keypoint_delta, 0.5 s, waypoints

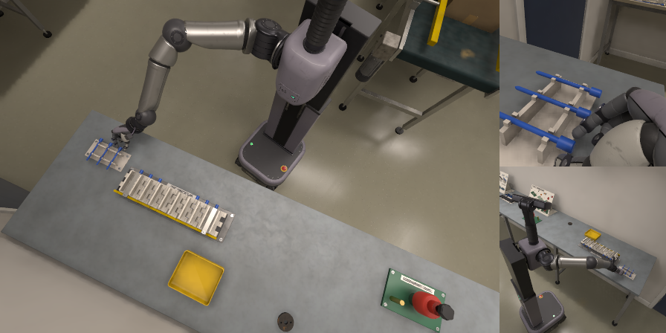R -473 876 328, -26 77 -59, -91 0 41, 11, tips 13 23 105, 13 56 106, 5 37 62, -8 34 56. Base. Camera 912, 5 96 28, 100 -5 0

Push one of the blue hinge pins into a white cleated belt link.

R499501498495500502503500498t500500500i500499500m500499500r500500500 B500500500
